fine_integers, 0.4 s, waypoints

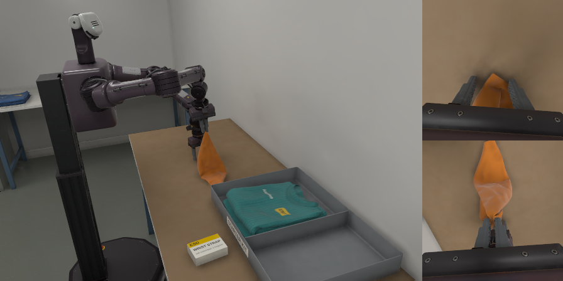R 526 -128 1041, 10 14 -98, -99 2 -10, 7. L 540 45 818, 0 0 -100, 97 26 0, 56. Base. Camera 107 -1569 1645, 27 87 -40, 95 -32 -5
52581,-12849,104133,-20800,21167,416,749,54016,4538,81836,-19099,-24939,-23,5611,0,0,0

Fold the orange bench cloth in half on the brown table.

52582,-12845,104135,-20797,21175,412,400,54019,4575,81628,-19098,-24939,-22,5610,2,8,3
